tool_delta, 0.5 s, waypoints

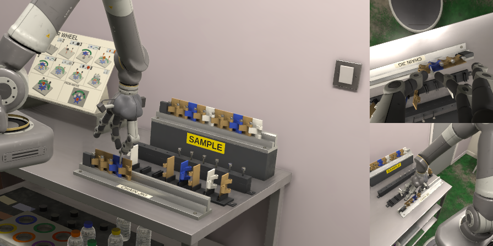R -146 634 1803, -7 99 9, -61 -11 79, 14, tips 0 -20 175, 30 102 174, 0 18 178, -30 95 176. Base. Camera 775, 2 29 96, 100 -8 0

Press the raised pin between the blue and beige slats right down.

R503483498490500500502t500499500i500518487m500502500r500529481 B500500500
